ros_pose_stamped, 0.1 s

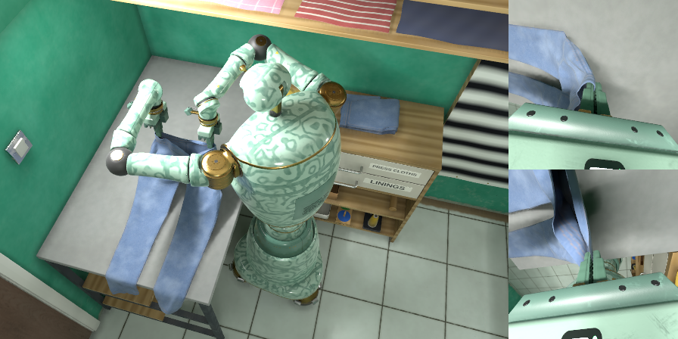R 283 150 214, -8 11 -99, 60 -79 -14, 3. L 455 276 214, -8 11 -99, 60 -79 -14, 2. Base. Camera -584 561 1501, 44 -31 -84, -61 -80 -2
right_pose: {position: {x: 0.2830, y: 0.1497, z: 0.2141}, orientation: {x: -0.945, y: -0.321, z: 0.021, w: 0.066}}
right_gripper: {position: 0.0032}
left_pose: {position: {x: 0.4549, y: 0.2758, z: 0.2135}, orientation: {x: -0.946, y: -0.318, z: 0.018, w: 0.067}}
left_gripper: {position: 0.0022}
base: {forward: 0.0000, left: 0.0000, turn_left: 0.000}

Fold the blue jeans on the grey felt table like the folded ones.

right_pose: {position: {x: 0.2751, y: 0.1530, z: 0.2148}, orientation: {x: -0.942, y: -0.329, z: 0.021, w: 0.066}}
right_gripper: {position: 0.0000}
left_pose: {position: {x: 0.4450, y: 0.2816, z: 0.2140}, orientation: {x: -0.943, y: -0.325, z: 0.022, w: 0.070}}
base: {forward: 0.0042, left: 0.0016, turn_left: -0.016}
